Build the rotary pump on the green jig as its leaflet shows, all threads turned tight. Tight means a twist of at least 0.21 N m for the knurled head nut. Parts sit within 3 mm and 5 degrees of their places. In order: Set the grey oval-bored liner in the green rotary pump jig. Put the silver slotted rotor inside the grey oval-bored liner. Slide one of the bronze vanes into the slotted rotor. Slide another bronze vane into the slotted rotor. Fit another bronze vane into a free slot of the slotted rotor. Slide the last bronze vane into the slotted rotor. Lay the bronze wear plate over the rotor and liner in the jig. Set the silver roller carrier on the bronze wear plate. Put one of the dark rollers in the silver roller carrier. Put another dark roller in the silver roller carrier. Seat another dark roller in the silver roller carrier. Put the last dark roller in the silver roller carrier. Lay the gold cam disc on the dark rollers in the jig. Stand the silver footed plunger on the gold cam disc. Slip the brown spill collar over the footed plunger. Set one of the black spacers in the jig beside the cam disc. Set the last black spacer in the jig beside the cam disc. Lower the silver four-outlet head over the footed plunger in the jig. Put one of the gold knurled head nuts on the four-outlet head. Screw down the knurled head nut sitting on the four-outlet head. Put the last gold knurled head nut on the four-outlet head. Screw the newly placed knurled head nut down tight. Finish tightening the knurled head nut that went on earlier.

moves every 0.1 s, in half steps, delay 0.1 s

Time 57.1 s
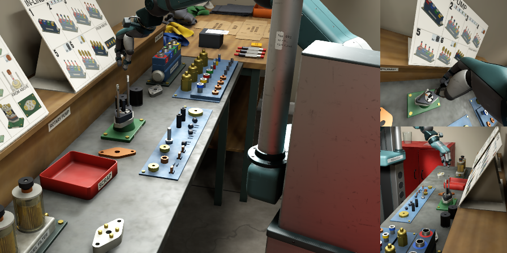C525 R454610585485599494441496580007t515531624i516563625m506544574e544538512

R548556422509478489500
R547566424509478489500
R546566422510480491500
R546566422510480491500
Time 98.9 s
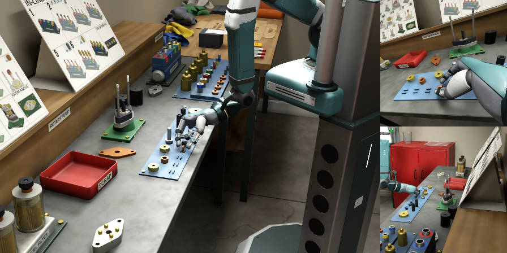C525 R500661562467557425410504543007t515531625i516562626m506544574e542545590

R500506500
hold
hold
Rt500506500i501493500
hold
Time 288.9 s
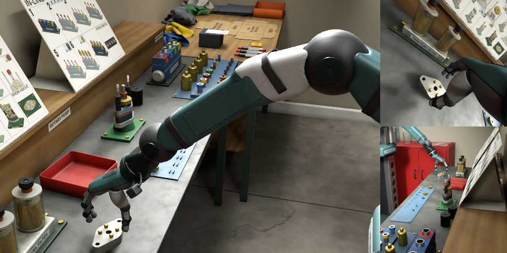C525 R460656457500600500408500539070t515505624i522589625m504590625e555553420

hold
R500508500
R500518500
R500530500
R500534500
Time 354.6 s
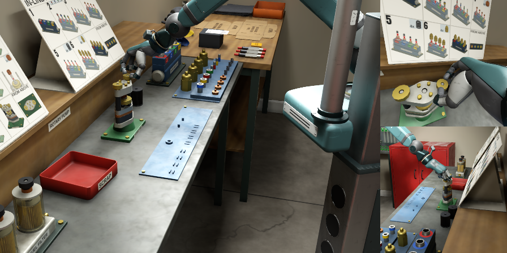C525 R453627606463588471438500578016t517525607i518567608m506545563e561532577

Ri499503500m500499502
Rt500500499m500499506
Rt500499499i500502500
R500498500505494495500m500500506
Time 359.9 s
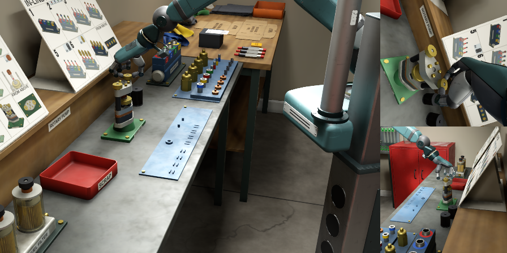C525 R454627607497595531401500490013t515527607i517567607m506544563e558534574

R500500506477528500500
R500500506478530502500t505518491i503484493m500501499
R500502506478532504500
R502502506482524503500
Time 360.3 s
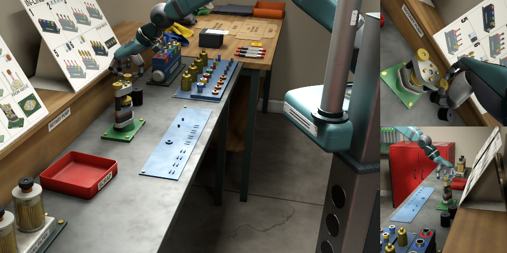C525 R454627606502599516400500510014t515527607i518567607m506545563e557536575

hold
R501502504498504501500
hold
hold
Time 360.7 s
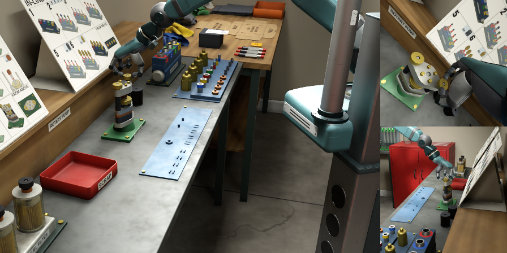C525 R454627606502600508402500520014t515527607i518566607m506545563e557536576

R501502504494508502500
R502502506487520504500
R502502506481528505500
R502502506479532508500
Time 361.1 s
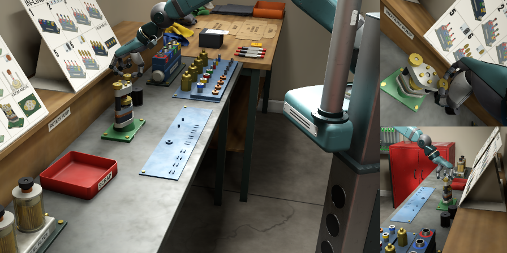C525 R454627606501600504403500526014t515527607i518566607m506545563e557536576

R502504506483524507500t506518491
hold
R502504506498504501500
hold
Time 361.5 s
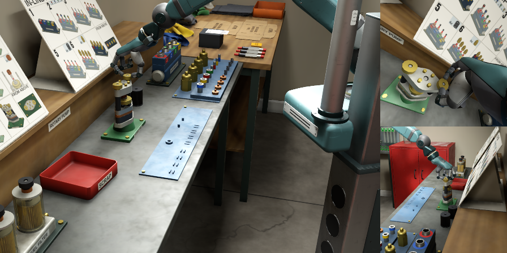C525 R453627606497600494409500541014t514527607i518566608m506545563e558535576

hold
R502504506494510502500
R504504505487520506500t507519490
R504504505482528509500
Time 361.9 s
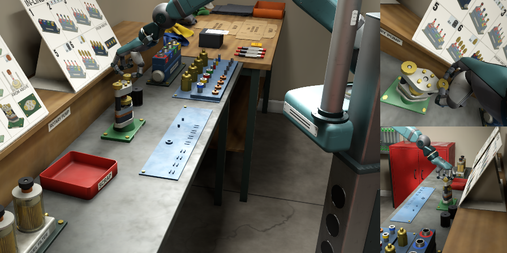C525 R453627606495599491410500544014t514527607i518566608m506545563e558535576

R504504505480530512500
R504504505486522508500
R504504505493512504500
hold
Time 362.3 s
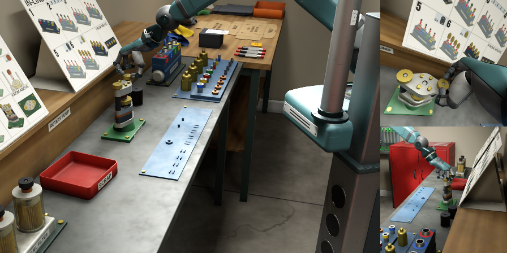C525 R453627606487597482419500558014t514527606i518567608m506545563e559534577

hold
R504504505493512504500t508519491
R504504505486522510500
R504506505483526513500
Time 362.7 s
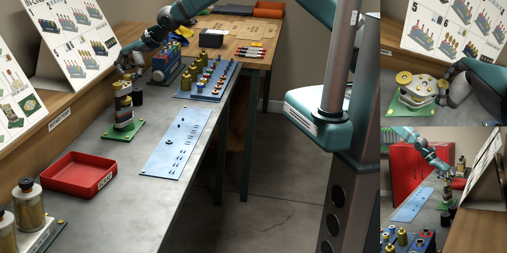C525 R453627606483596479422500562014t514527606i519567608m506545563e559534577

R505506505484524515500
R504506505490516509500
hold
hold
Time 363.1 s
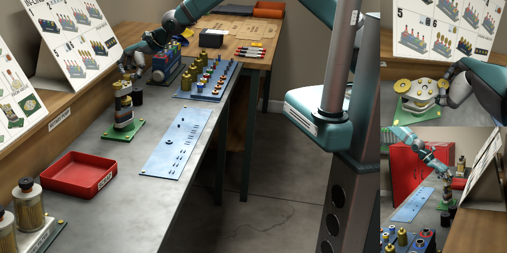C525 R453627606472593474430499571014t514527606i519567608m506545563e560533577

R504506505495508504500t509519491
R504506505490514507500
hold
hold
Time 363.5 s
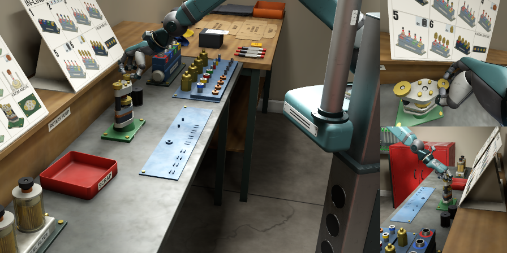C525 R453627606468591472434499575014t514527606i519567608m506545563e561532577

R504506505498502501500
hold
Rt510519491i501484493
hold
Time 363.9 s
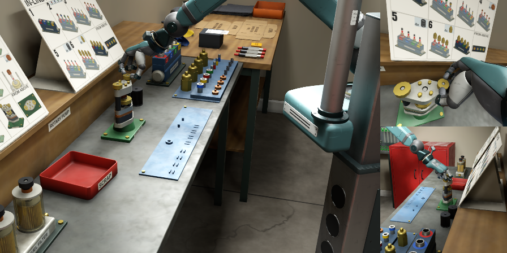C525 R453627606467590472434499575014t514527606i519567608m506545563e561532577

R504506505495506504500
R505506505491510507500
R505506505493510504500
hold
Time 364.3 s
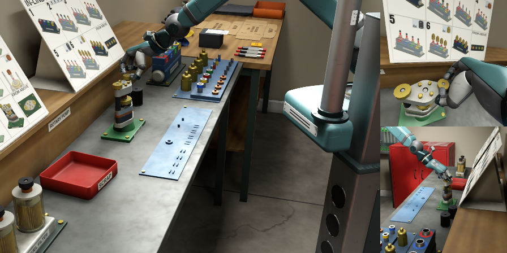C525 R453627606463588471437499577014t515527606i517567608m506545563e561532576

R504506505
hold
R500500500500500500500
hold
hold
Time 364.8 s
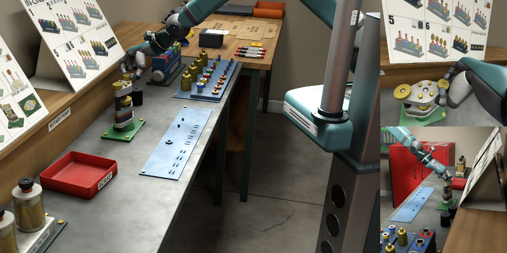C525 R453627606463588471437498577014t515527606i517567608m506545563e561532576

Rt510519491i502485493
Rt507517492i502487494
Rt504507498i501494498
Rt499499500i500501500
Rt499497501i500503500
Rt499495502i500504500
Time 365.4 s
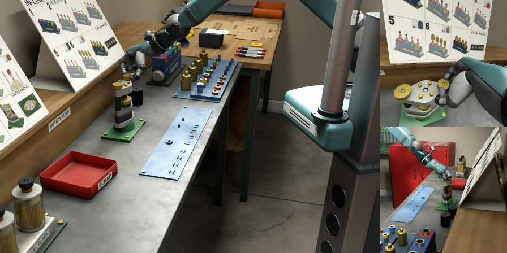C525 R453627606463588471437499578014t515527606i517568609m506545563e561532576

Rt499496500
Rt500498499m500499502
Rt501500499m500498506
Rt501497500i499502499m500498507
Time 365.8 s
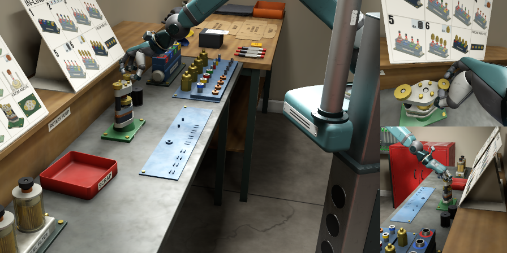C525 R453627606463588471437499578020t514523607i517571609m506545563e561532576

R502488501499502498500t501497500m500499507
R503472503t501498500m500500506
R502460499505494496500
R497460490515482494500
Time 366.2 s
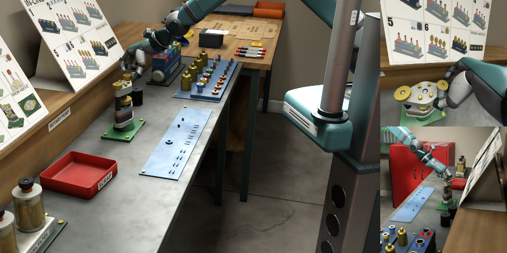C525 R453624606463588471438500578023t516521607i516573608m506543572e562531576

R494468485521476492500
R495480481523474493500
R495490481523472493500
R495496481523472491500
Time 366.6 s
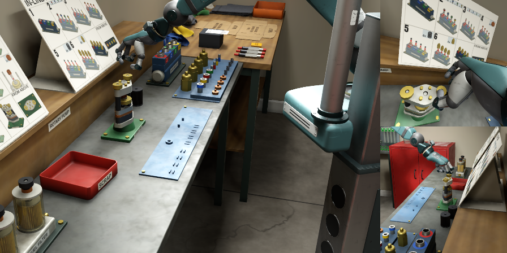C525 R453618604471593478426493567023t516521607i516573608m506543574e564528574

R493498481523474491500
R492500479521474494500
R494500479523472493500
R495502481523472493500
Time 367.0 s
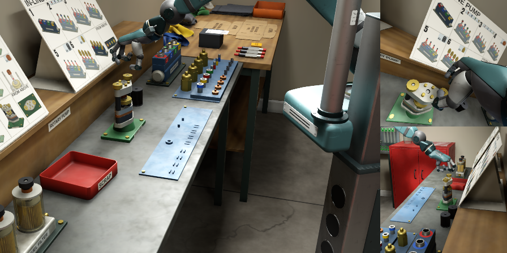C525 R452618600480597488414488550023t516521607i516573608m506543574e563528573

R495504481523472493500
R495504481521472494500
R496504480521474494500
R496504480521472494500
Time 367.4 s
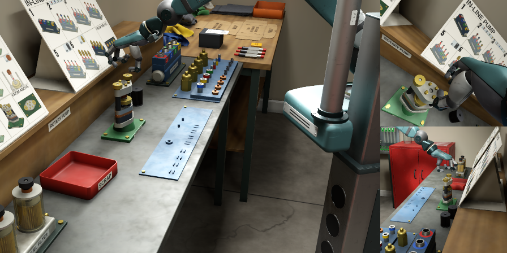C525 R451618597485599500406485531023t516521607i516573608m506543574e562529571

R496506478523472493500
R494506479523472493500
R495506481521472494500
R496504480521474494500
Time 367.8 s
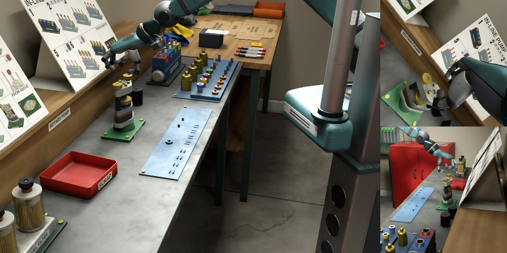C525 R450620593488598515401487506023t516521607i516573608m506543574e561530569

R496504480522472496500
R496506480524472495500
R496508480524472495500
R496506480522472496500
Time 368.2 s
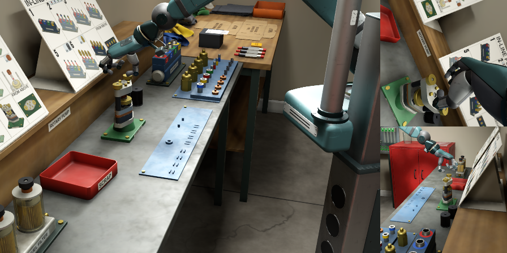C525 R449620590487595527401490487023t516521607i516573608m506543574e560530567

R496506480522472496500
R497506482522474496500
R499512488516482498500
R500518494
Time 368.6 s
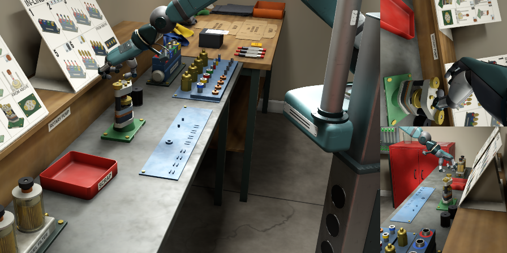C525 R448622586483589541407498464023t516521607i516573608m506543574e559531566

R501522498
R500522500
R500516500
R500510500
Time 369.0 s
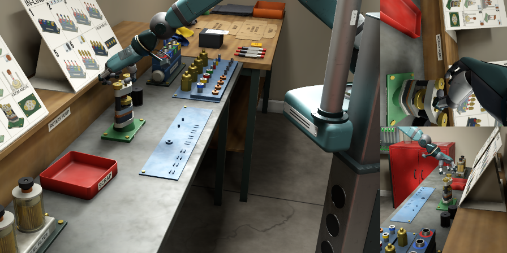C525 R448626586481588543408500461023t516521607i516573608m506543574e558532565

R502506499
hold
hold
Rt501504500i501496500
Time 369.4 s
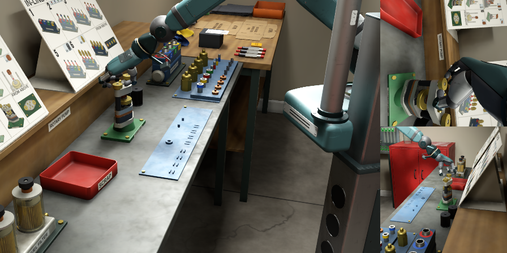C525 R448628586481588543408500461023t516521607i516573608m506543574e557533565

Rt502512500i502488500
Rt501507500i500497500
Rt500505498i500496498m500500499
Rt501509495i502491494m500500497
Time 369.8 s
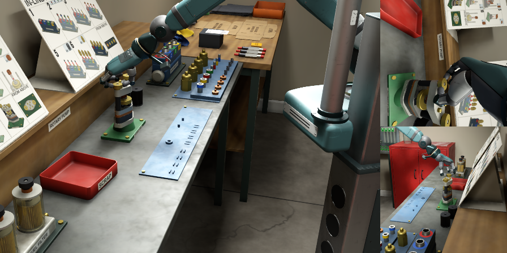C525 R448627586481588543408500461014t517527607i517568608m506543574e557533565

Rt501515493i503485492
Rm500500497
Rt502517493i503484493m500500497
Rm500500497
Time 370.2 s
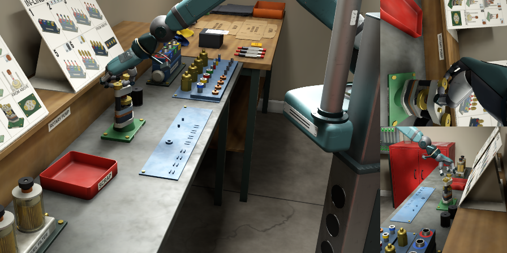C525 R448628586481588543408500461013t517527606i518567607m506543570e557533566

Rm500500497
Rt501517492m500500497
hold
Ri501484492m500500497
R499500498499500498500
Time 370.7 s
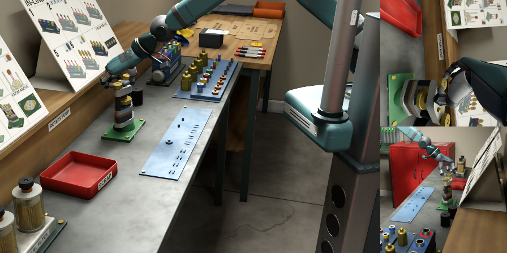C525 R448627586481588543408499461013t518528607i519567607m506543566e557533566

R500500500493506496500
R499498502484516494500m500501499
R499498502480522495500
R499498502480524495500
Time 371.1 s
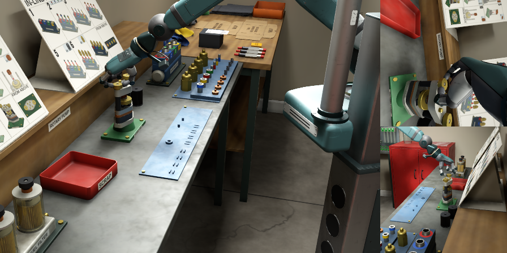C525 R448628586486591539406500466013t517527607i517567607m506544564e557533566

R499498504478524496500
R499498504478526496500
R499500504479528498500
R499500504477528498500
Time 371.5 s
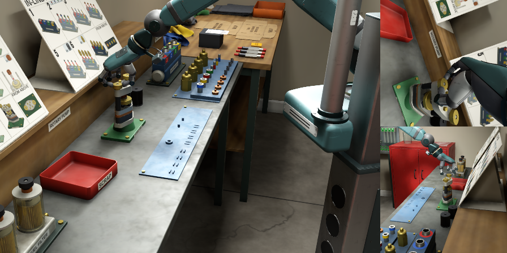C525 R449628585496596527401500483013t517527607i517567607m506544563e556535567

R499500504477530500500
R499500504477530500500
R499500504484522501500
hold
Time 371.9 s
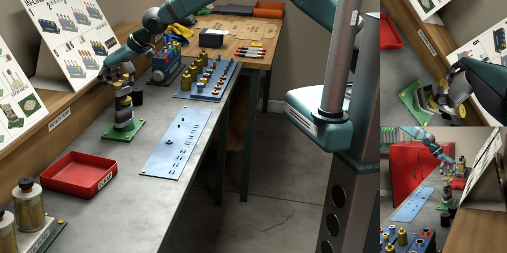C525 R449628585501599511400500504013t517527607i517567607m506544563e555536568

hold
R501500502492512502500
R501502504483524505500
R501502504479530506500
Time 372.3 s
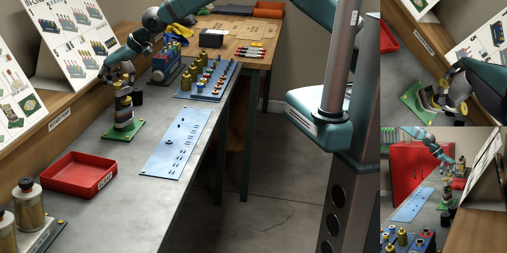C525 R449627585501600506401500511013t518527607i517567607m506544563e555536568

R501502504481528505500
R501502504487518504500
R501502504494508502500
hold
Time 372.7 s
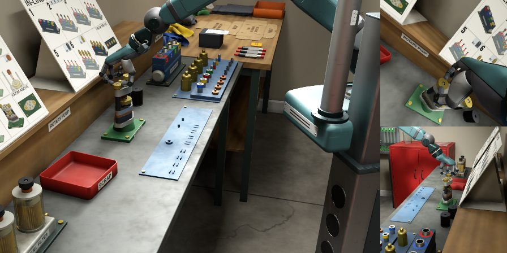C525 R449627585498600493404500529013t518527607i517567607m506544563e556535568

hold
R501502504492512502500
R501502504483524507500
R501502504480528510500
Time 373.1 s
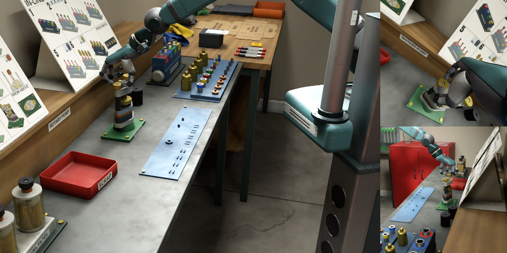C525 R449627585497600491405500533013t518527607i517567607m506544563e556535569

R501502504482526509500
R501502504489516505500
hold
R501502502498502501500
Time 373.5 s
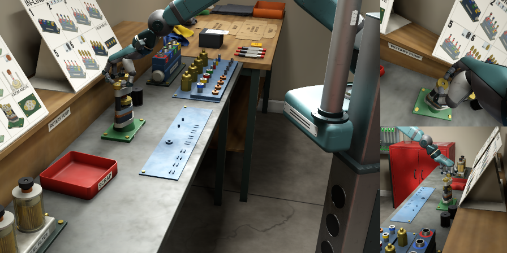C525 R448627585489597480412500548013t518527607i517566607m506544563e557534569

hold
hold
R501504504493510506500t501518491i503485493m500501499
R503504503486520510500
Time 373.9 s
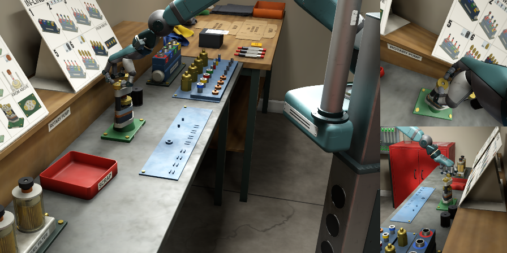C525 R448627585489597480413500549013t518527607i517566607m506544563e557534569

R503504503482524511500
R503504503482522511500
R502504501490514507500
R501504502495506504500
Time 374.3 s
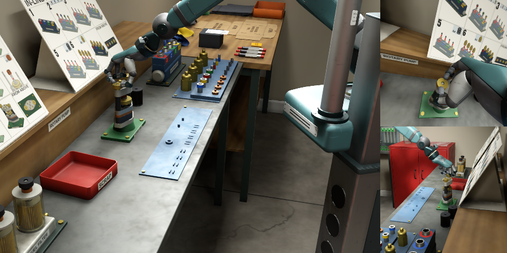C525 R448627585478593472421500561014t518527607i518566607m506545562e558533569

hold
hold
R501504502497504503500
R502504501491510507500
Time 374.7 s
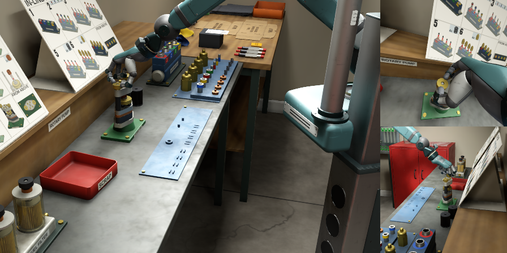C525 R448627585476592470423500563014t518527607i518566607m506545562e558533569

R502504501490512509500
R502504501490512509500
hold
R501504502
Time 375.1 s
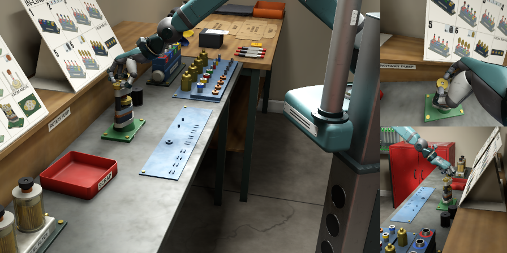C525 R448627585468589467428500569014t518527607i518566607m506545562e559532569

hold
hold
R500500500
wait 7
Rt500514494i501489496
Rt500504498i500497499
Rt500499500i500501500
Rt500496500i500504500
Rt500495501i500505500
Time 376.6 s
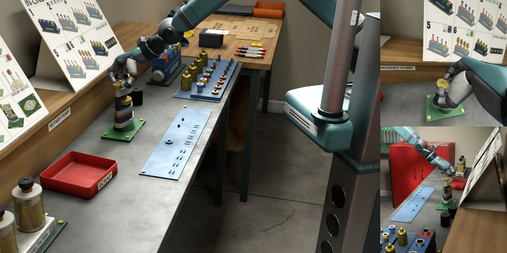C525 R448627585467588467428500570014t518526607i518566608m506545562e559532569

Rt499496501
Rt499499500m500499503
Rt499500499i499501500m500498507
R500498500502498499500t500499499i499502500m500499508
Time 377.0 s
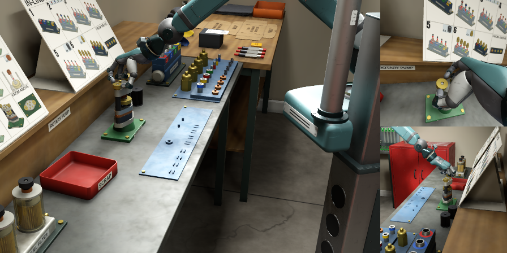C525 R448627585467588467428500570021t517522608i518571608m506545563e559532569

R500498500507492494500t500499499m500499507
R498498501513484488500i499501500m500500505
R498498501516478485500
R498498499517478487500
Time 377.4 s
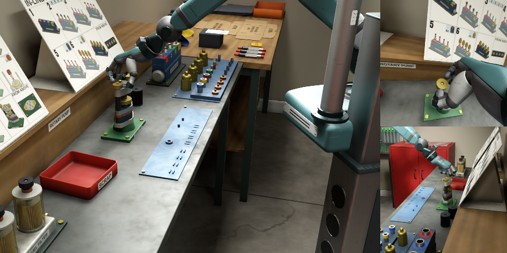C525 R448627585471590468426500567022t517521607i517573608m506543572e559532569

R499498498517476487500m500500501
R499498498519474486500
R498498499520474488500
R498500499520472490500
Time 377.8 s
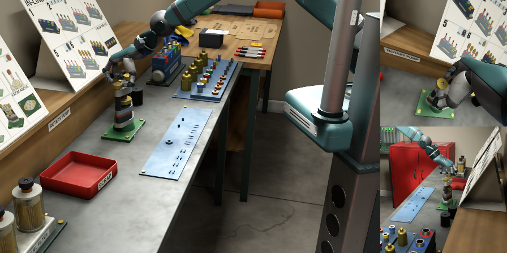C525 R449627585487597478414500551022t517521606i517573608m506543574e557534569

R499500498520472490500
R499498498521470492500
R499500498521470494500
R499500498521470494500
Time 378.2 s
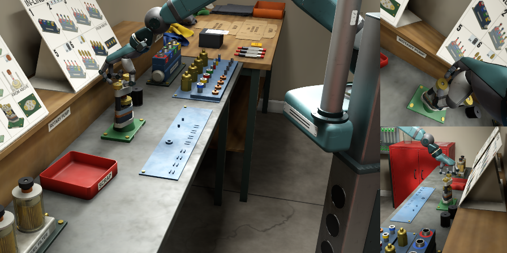C525 R449627585497600491405500532022t517521606i517573608m506543574e556535569

R499500498521470494500
R499498498522470496500
R499498496522470498500
R501498496523470500500
